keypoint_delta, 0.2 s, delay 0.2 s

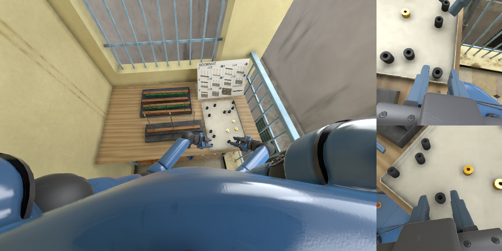R 323 853 298, -54 71 45, 64 0 77, 38. L 153 848 279, 70 71 7, 10 0 -100, 34. Base. Camera 918, 0 90 44, 100 0 0

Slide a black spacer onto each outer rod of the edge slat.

R488528509 L514530502501498498502498498
